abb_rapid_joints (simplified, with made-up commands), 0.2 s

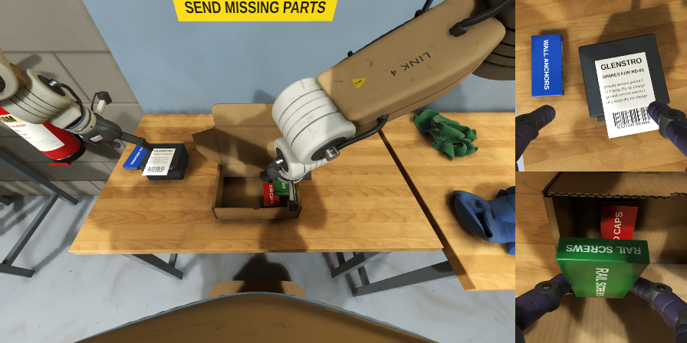R joints 116 -5 -117 112 -65 -9 115, 394 -65 134, 42 0 -91, 0 100 0, 49, tips 0 -34 146, 0 32 146. L joints 119 53 -125 104 -56 -4 -138, 490 363 161, 41 -6 -91, -13 -99 0, 83, tips 0 50 147, 0 -50 147. Torso joints 498. Base. Head 0 53. Camera 96 2 560, 60 0 -80, 0 -100 0
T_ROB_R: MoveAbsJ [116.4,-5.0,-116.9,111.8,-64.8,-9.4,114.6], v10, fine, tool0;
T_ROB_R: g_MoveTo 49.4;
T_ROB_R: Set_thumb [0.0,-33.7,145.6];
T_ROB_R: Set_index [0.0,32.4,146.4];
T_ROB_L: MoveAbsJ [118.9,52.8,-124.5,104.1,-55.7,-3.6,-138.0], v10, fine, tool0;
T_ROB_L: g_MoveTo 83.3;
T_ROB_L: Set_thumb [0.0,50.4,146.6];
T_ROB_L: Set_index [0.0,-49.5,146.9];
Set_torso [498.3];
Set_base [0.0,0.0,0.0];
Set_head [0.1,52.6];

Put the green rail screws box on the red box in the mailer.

T_ROB_R: MoveAbsJ [115.7,-7.6,-116.8,105.2,-64.2,-7.5,111.1], v150, fine, tool0;
T_ROB_R: g_MoveTo 34.7;
T_ROB_R: Set_thumb [0.0,-23.2,143.6];
T_ROB_R: Set_index [0.0,17.7,143.0];
T_ROB_L: MoveAbsJ [113.5,53.7,-123.1,92.5,-52.7,-0.5,-148.5], v300, fine, tool0;
T_ROB_L: Set_thumb [0.0,50.2,146.6];
T_ROB_L: Set_index [0.0,-49.9,146.9];
